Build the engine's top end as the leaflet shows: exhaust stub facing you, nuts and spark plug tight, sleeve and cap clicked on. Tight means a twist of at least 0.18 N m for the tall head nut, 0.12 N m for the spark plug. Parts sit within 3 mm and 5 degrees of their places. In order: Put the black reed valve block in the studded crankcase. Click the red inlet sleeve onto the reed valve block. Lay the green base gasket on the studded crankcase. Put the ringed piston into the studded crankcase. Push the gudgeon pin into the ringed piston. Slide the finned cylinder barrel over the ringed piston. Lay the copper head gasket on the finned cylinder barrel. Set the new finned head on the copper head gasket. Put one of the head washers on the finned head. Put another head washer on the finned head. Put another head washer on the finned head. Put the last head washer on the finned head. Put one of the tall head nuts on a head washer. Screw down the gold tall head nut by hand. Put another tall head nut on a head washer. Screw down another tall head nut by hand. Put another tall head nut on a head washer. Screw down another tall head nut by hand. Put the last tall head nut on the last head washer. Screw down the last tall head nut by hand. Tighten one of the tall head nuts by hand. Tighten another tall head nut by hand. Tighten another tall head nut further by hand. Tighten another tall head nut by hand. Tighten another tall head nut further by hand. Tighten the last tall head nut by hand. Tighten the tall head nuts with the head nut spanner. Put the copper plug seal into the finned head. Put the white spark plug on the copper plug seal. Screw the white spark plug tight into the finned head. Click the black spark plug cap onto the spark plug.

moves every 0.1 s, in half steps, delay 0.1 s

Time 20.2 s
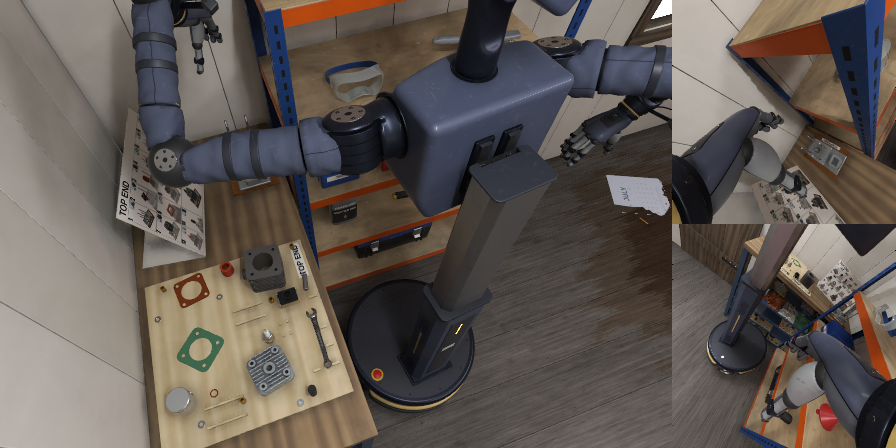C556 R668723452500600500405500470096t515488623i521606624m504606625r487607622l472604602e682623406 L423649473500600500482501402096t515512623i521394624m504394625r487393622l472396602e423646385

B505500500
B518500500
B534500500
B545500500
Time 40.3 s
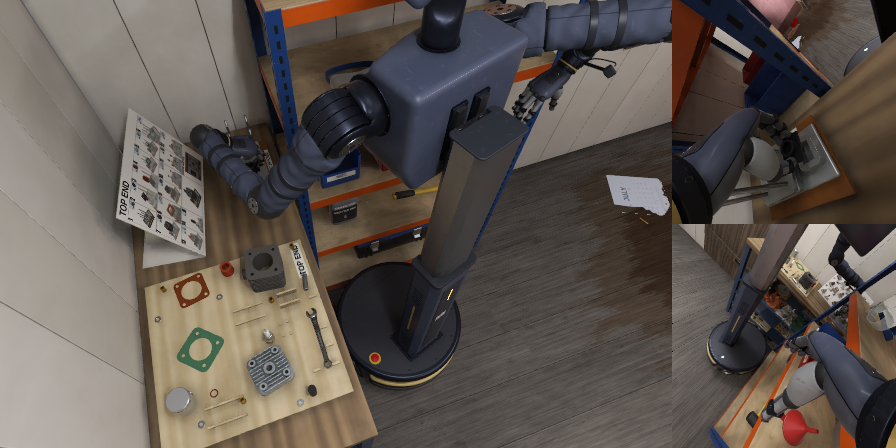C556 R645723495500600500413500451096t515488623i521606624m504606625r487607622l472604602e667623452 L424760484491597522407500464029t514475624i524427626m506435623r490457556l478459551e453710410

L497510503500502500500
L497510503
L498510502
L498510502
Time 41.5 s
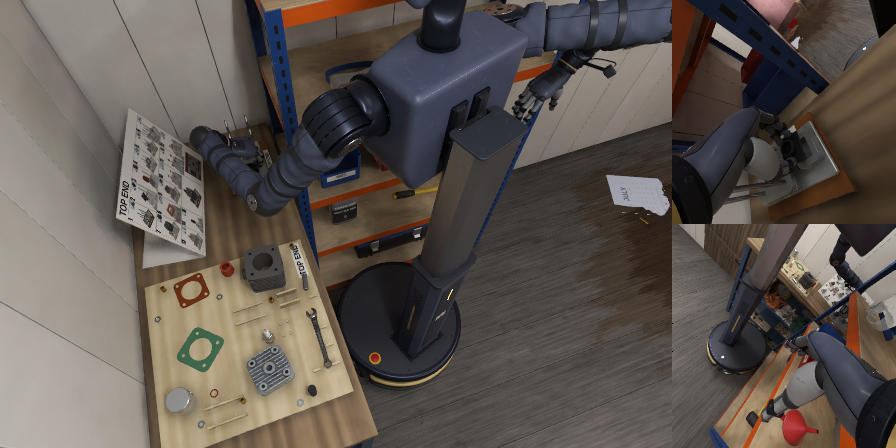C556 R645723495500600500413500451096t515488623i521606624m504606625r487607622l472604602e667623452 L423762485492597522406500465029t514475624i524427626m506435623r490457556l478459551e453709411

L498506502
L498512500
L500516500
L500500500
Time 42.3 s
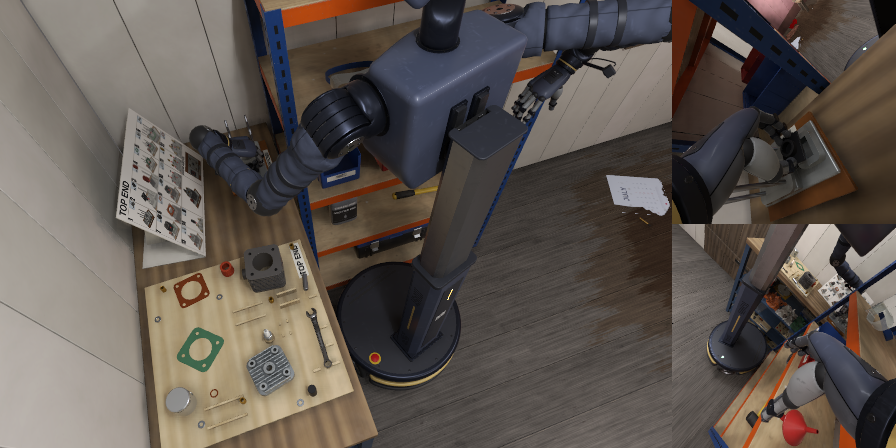C556 R644723495500600500413500451096t515488623i521606624m504606625r487607622l472604602e667623452 L423762486492597522406500465029t514475624i524427626m506435623r490457556l478459551e453709412

hold
hold
hold
hold
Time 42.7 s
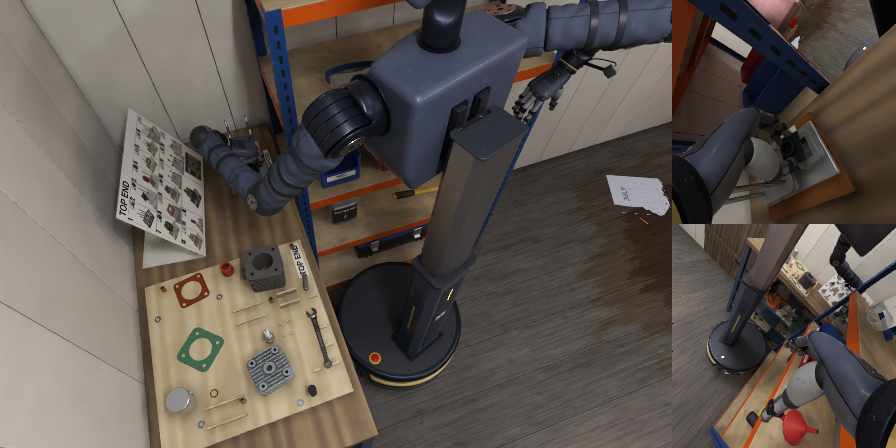C556 R645723495500600500413500451096t515488623i521606624m504606625r487607622l472604602e667623452 L423762486492597522406500465029t514475624i524427626m506435623r490457556l478459551e453709412

hold
L500498498497502495500
L498496498491502488500
L496496499488502484500
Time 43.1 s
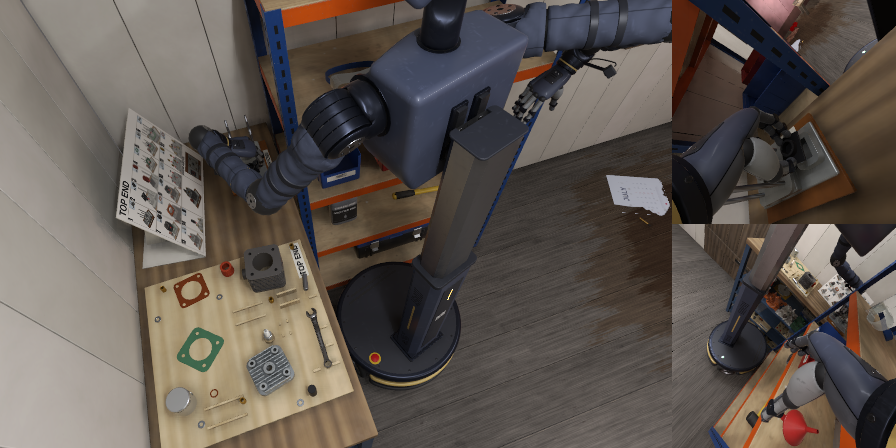C556 R645723495500600500413500451096t515488623i521606624m504606625r487607622l472604602e667623452 L423762485493598521406501465028t514475624i524427626m506435623r490457556l478459551e452708412

L498498498488502484500
L500498500492500490500
hold
hold
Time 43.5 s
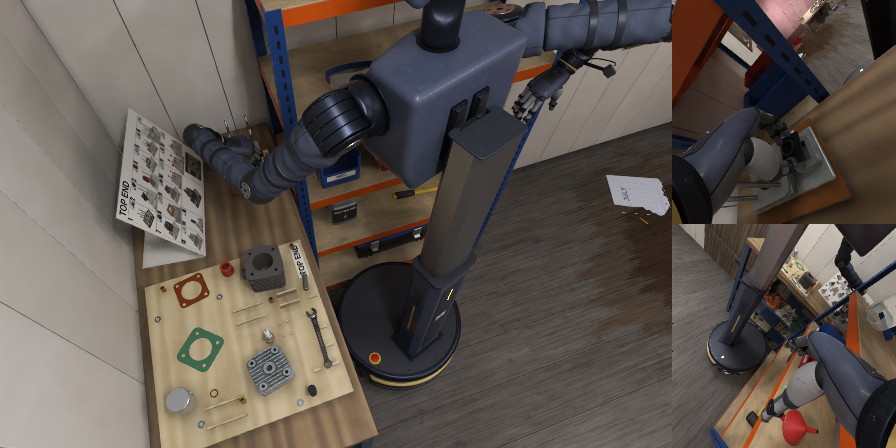C556 R644723495500600500413500451096t515488623i521606624m504606625r487607622l472604602e667623452 L423762485504599513406509466028t514475624i524427626m506435623r490457556l478459551e449705418

hold
hold
L498506500
L498510500
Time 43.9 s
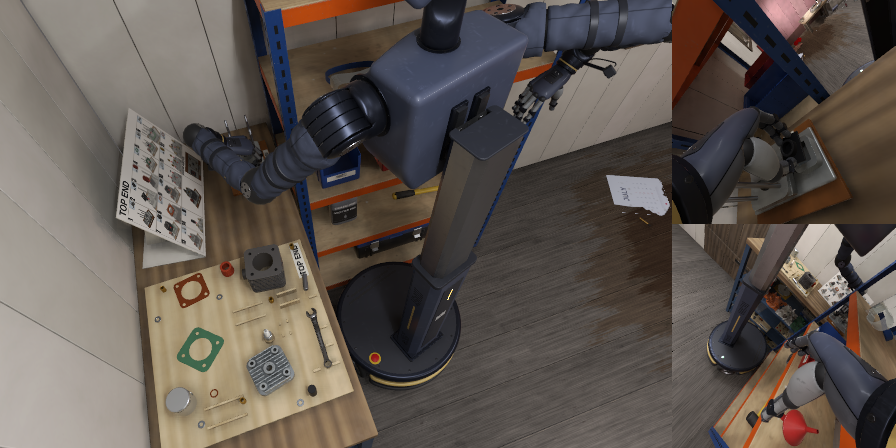C556 R645723495500600500413500451096t515488623i521606624m504606625r487607622l472604602e667623452 L423762485504599513406509466028t514475624i524427626m506435623r490457556l478459551e449705418

L500512500
L500512500
L500500500
hold
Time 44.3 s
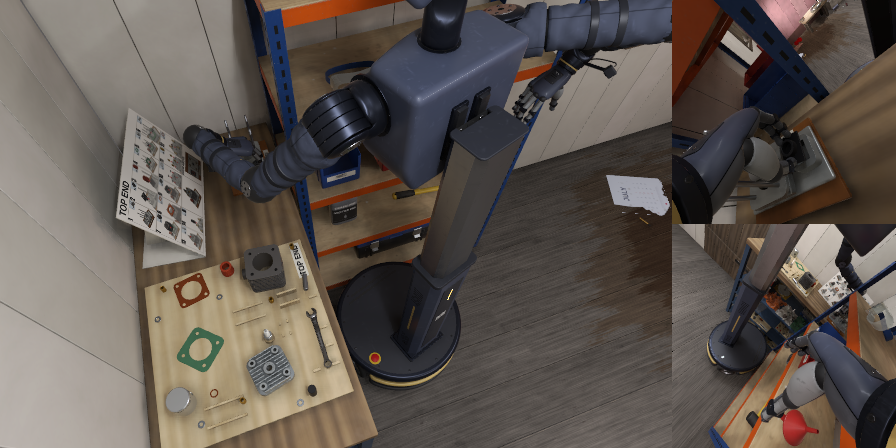C556 R645723495500600500413500451096t515488623i521606624m504606625r487607622l472604602e667623452 L423763485504599514407509466029t514475624i524427626m506435623r490457556l478459551e449704419

hold
hold
hold
hold
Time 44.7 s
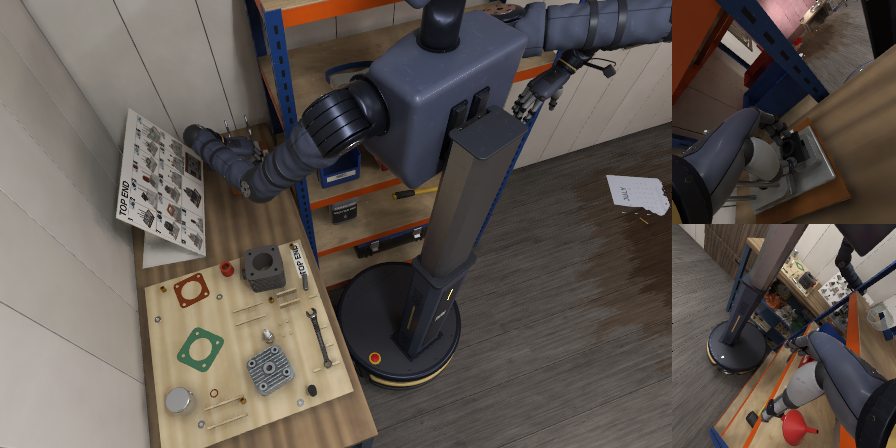C556 R645723495500600500413500451096t515488623i521606624m504606625r487607622l472604602e667623452 L423763485504599513407509466028t514475624i524427626m506435623r490457556l478459551e449705418

L502500498
hold
L500500500
hold
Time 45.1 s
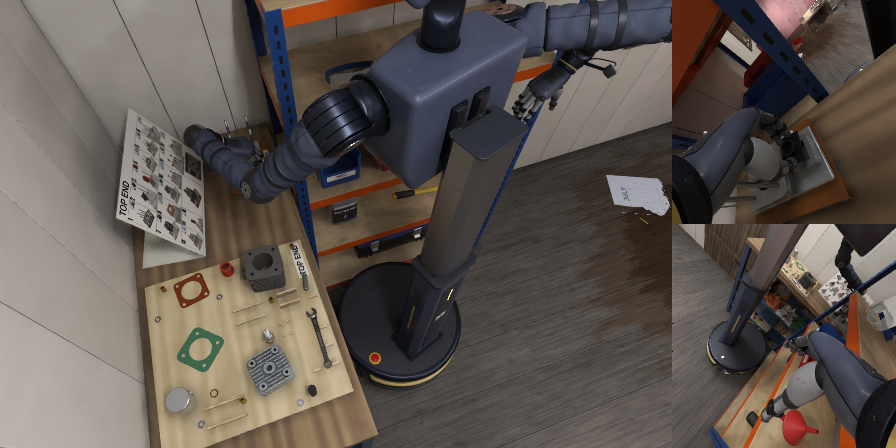C556 R645723495500600500413500451096t515488623i521606624m504606625r487607622l472604602e667623452 L423763485504599513406508466028t514475624i524427626m506435623r490457556l478459551e449705418

hold
L502498500499500506500
L503498497498500511500
L502498498498500509500
hold
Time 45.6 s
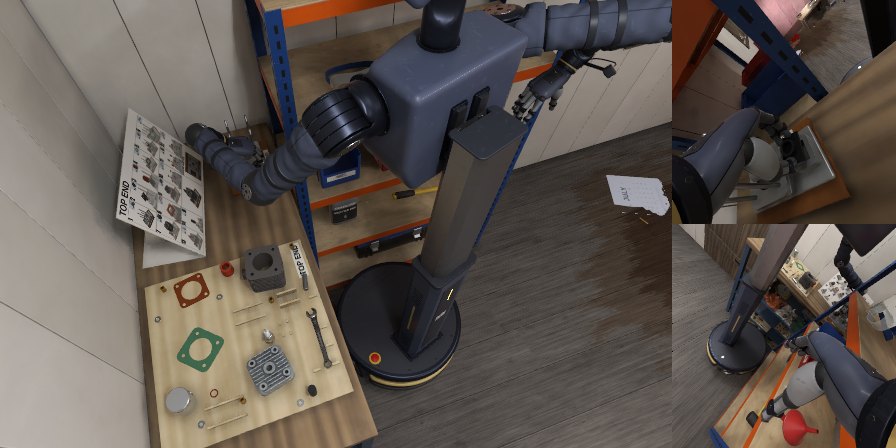C556 R645723495500600500413500451096t515488623i521606624m504606625r487607622l472604602e667623452 L423763485500599513406505466028t514475624i524427626m506435623r490457556l478459551e450706417

hold
hold
L500502500
L500506500
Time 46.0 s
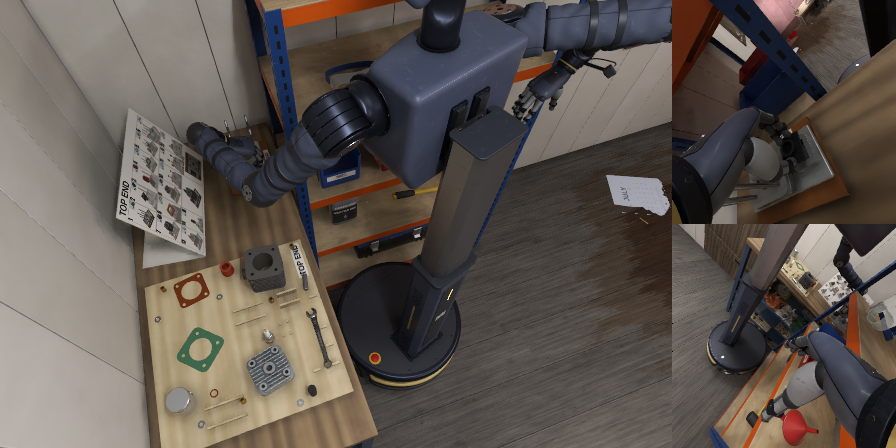C556 R645723495500600500413500451096t515488623i521606624m504606625r487607622l472604602e667623452 L423762484499599512406503466028t514475624i524427626m506435623r490457556l478459551e450706416

L502510500
L502516500
L500500500
hold
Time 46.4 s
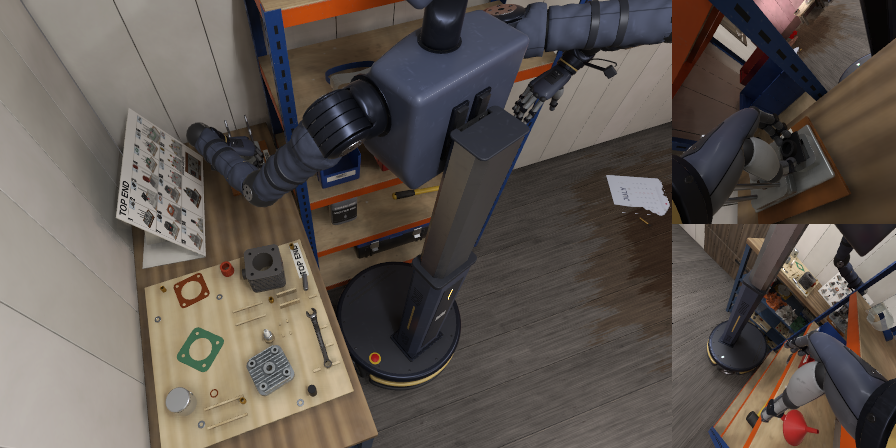C556 R645723495500600500413500451096t515488623i521606624m504606625r487607622l472604602e667623452 L423763485499599513406503465028t514475624i524427625m506435623r490457556l478459551e450706417

hold
hold
hold
hold
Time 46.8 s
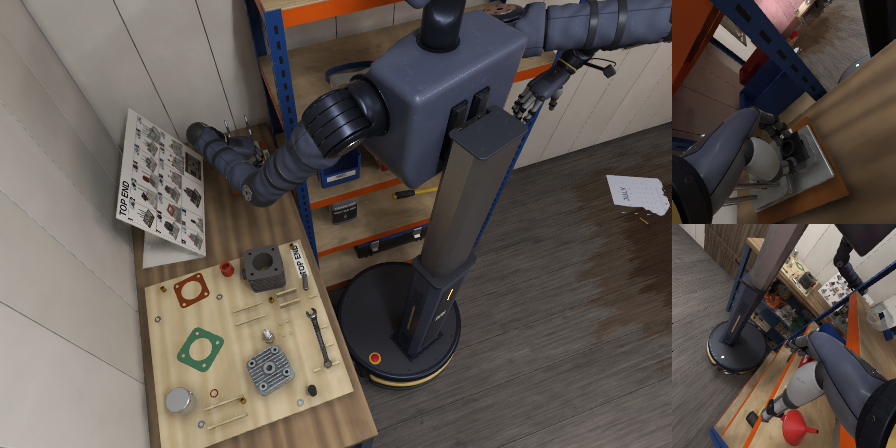C556 R645723495500600500413500451096t515488623i521606624m504606625r487607622l472604602e667623452 L423762485499599512406503466028t514475624i524427626m506435623r490457556l478459551e450706416

hold
L500502500
L500504500
hold
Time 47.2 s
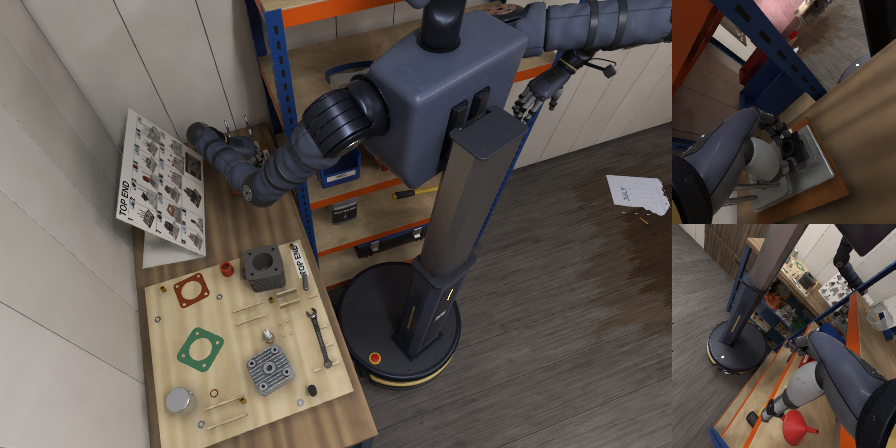C556 R645723495500600500413500451096t515488623i521606624m504606625r487607622l472604602e667623452 L423762485499599512406503466028t514475624i524427626m506435623r490457556l478459551e450706416

hold
hold
L500502500
L500500502
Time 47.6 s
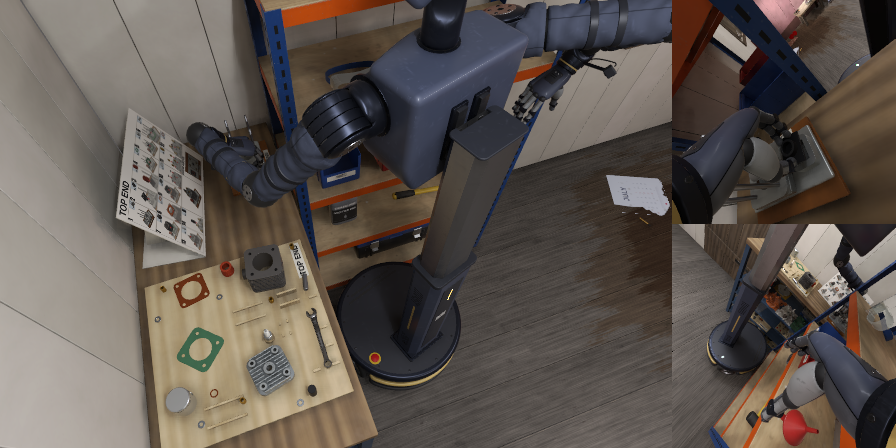C556 R645723495500600500413500451096t515488623i521606624m504606625r487607622l472604602e667623452 L423762485499599512406503466028t514475624i524427626m506435623r490457556l478459551e450706416

hold
L502498498
hold
L500502498
L498504500
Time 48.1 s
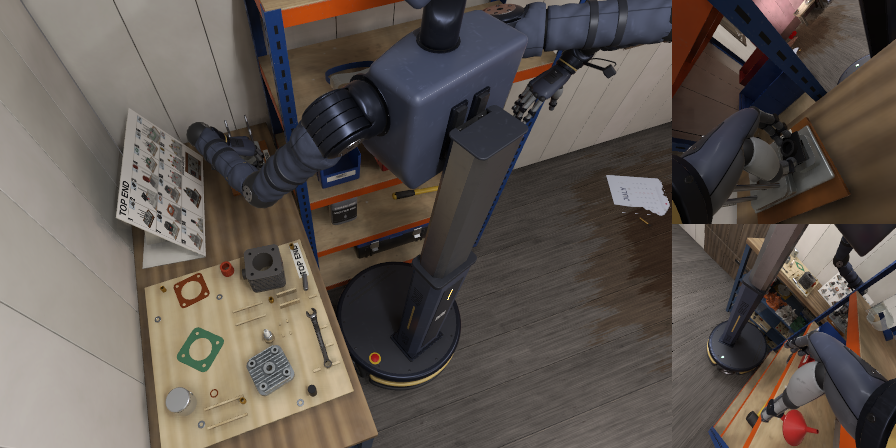C556 R645723495500600500413500451096t515488623i521606624m504606625r487607622l472604602e667623452 L423762484499599512406503466028t514475624i524427626m506435623r490457556l478459551e450706416

L498504500
L500506500
hold
L498502500
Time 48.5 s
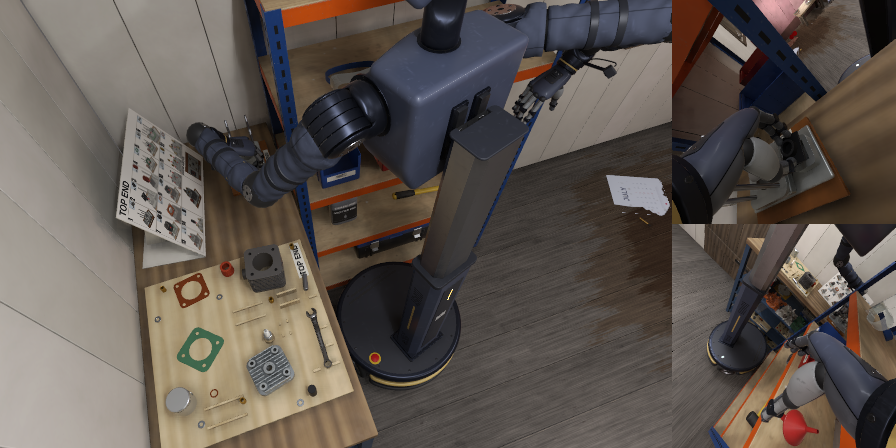C556 R645723495500600500413500451096t515488623i521606624m504606625r487607622l472604602e667623452 L423762484499599512406503466028t514475624i524427626m506435623r490457556l478459551e450706416

L496500501
L496502499
L496500501
L498498502
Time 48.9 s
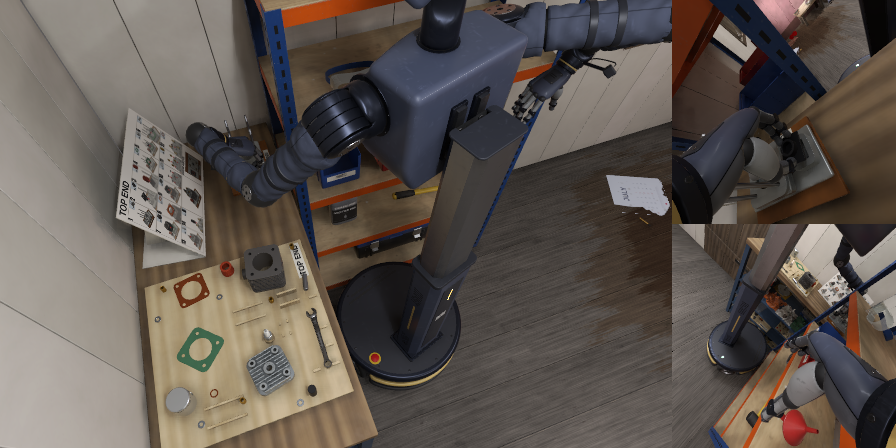C556 R645723495500600500413500451096t515488623i521606624m504606625r487607622l472604602e667623452 L423762484499599512406503466028t514475624i524427626m506435623r490457556l478459551e450706416

L501500504
L502498502
L502496502
L502500502
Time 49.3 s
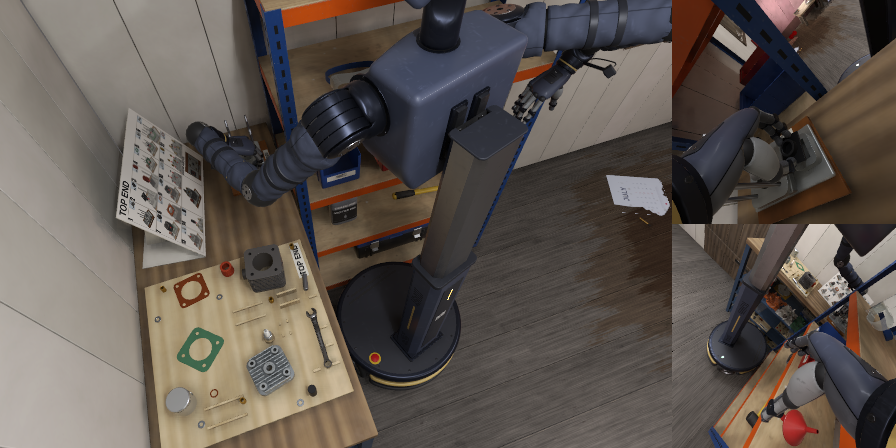C556 R645723495500600500413500451096t515488623i521606624m504606625r487607622l472604602e667623452 L423762485499599512406503466028t514475624i524427626m506435623r490457556l478459551e450706417

hold
L500504500
L500506500
L500506500
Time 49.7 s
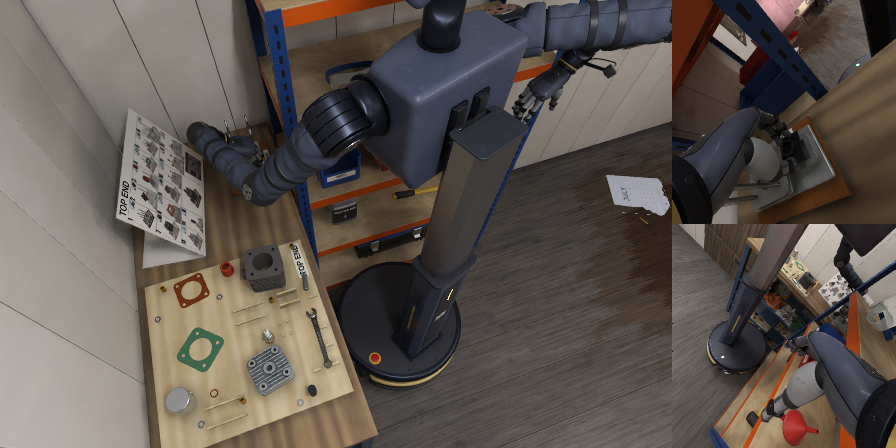C556 R645723495500600500413500451096t515488623i521606624m504606625r487607622l472604602e667623452 L423762485499599512406503466028t514475624i524427626m506435623r490457556l478459551e450706417

L500506498
L500504498
L503502497
hold
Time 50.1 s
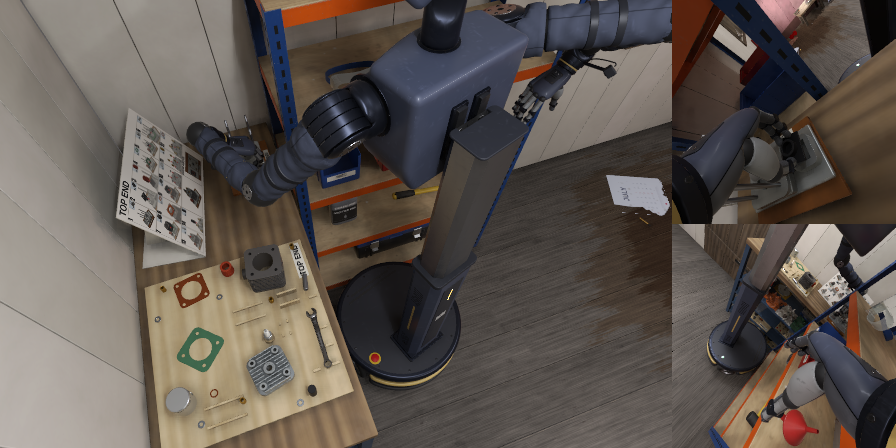C556 R645723495500600500413500451096t515488623i521606624m504606625r487607622l472604602e667623452 L423762485499599512406503466028t514475624i524427626m506435623r490457556l478459551e450706417

L502500498
L501500496
hold
L502502500
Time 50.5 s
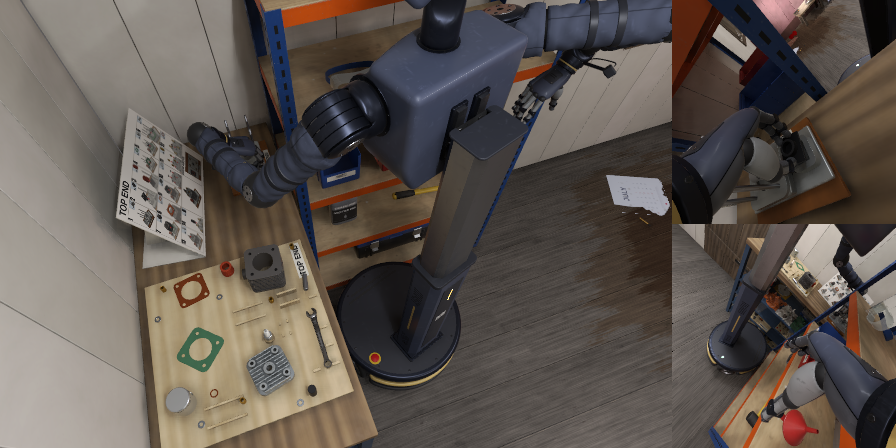C556 R645723495500600500413500451096t515488623i521606624m504606625r487607622l472604602e667623452 L423762484499599512406503466028t514475624i524427626m506435623r490457556l478459551e450706416

L500504500
L500506500
hold
L500504500
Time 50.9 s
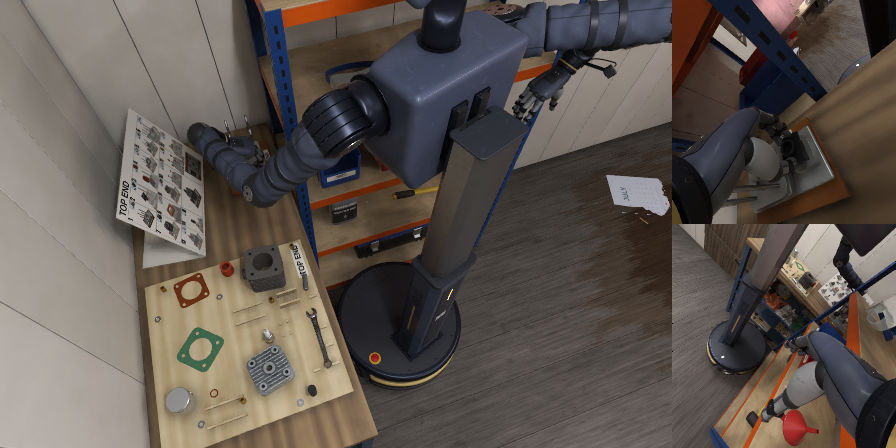C556 R645723495500600500413500451096t515488623i521606624m504606625r487607622l472604602e667623452 L423762484499599512406503466028t514475624i524427626m506435623r490457556l478459551e450706416

L500502500
L500502498
L497500497
L497498497
L498500498
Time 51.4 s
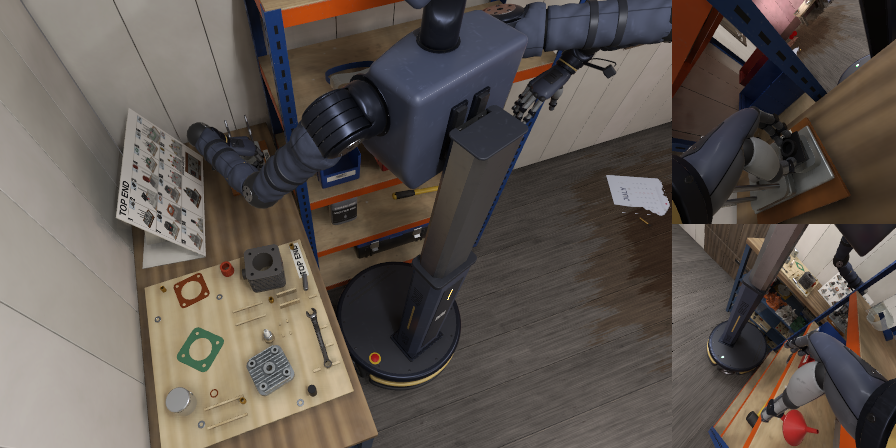C556 R645723495500600500413500451096t515488623i521606624m504606625r487607622l472604602e667623452 L423762484499599512406503466028t514475624i524427626m506435623r490457556l478459551e450706416

L498502498
L500504500
L500504500
hold
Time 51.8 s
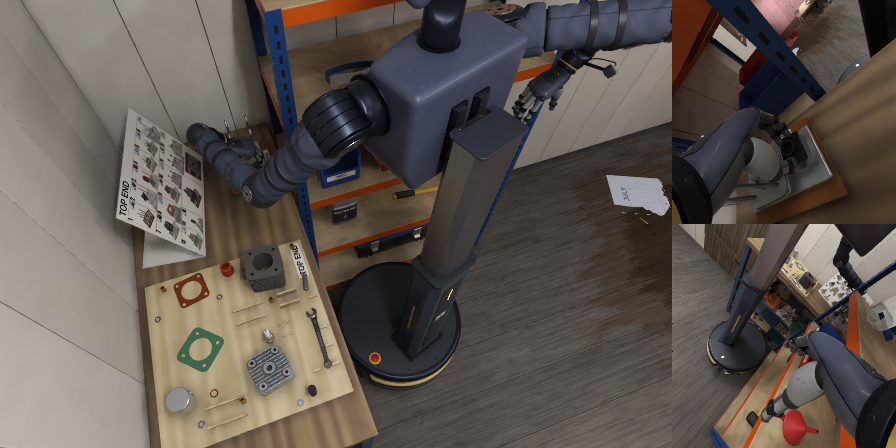C556 R645723495500600500413500451096t515488623i521606624m504606625r487607622l472604602e667623452 L423762484499599512406503466028t514475624i524427626m506435623r490457556l478459551e450706416

hold
L498502502
L496502501
L498500500
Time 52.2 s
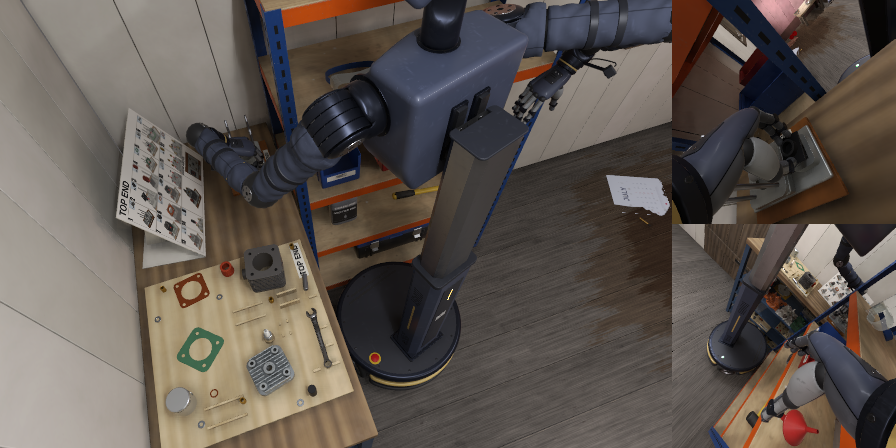C556 R645723495500600500413500451096t515488623i521606624m504606625r487607622l472604602e667623452 L423762484499599512406503466028t514475624i524427626m506435623r490457556l478459551e450706416

L496498501
L497498503
L498502502
L500504500
